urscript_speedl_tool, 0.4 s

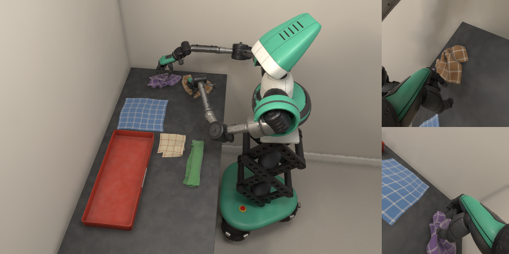R -167 1256 1595, -18 98 2, -98 -18 3, 28, tips 15 17 124, 15 76 126, 6 43 75, -10 40 65, -21 39 59. L 9 1313 1482, -29 96 3, -8 0 -100, 19, tips 15 -23 124, 15 -70 125, 7 -44 74, -10 -40 66, -22 -39 59. Base. Camera 2229, 0 74 68, 100 0 0

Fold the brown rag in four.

speedl(in_tool([-0.015, 0.008, 0.004, 0.00, 0.01, 0.16]), a=5) # right
rq_move(181) # right
set_thumb([0.000, 0.000, 0.000]) # right
set_index([0.000, 0.000, 0.000]) # right
set_middle([0.000, 0.000, 0.000]) # right
set_ring([0.000, 0.000, 0.000]) # right
set_little([0.000, 0.000, 0.000]) # right
speedl(in_tool([0.029, -0.110, 0.013, 0.01, -0.09, 0.09]), a=5) # left
rq_move(203) # left
set_thumb([0.000, 0.000, 0.000]) # left
set_index([0.000, 0.000, 0.000]) # left
set_middle([0.000, 0.000, 0.000]) # left
set_ring([0.000, 0.000, 0.000]) # left
set_little([0.000, 0.000, 0.000]) # left
set_base([0.000, 0.000, 0.000])
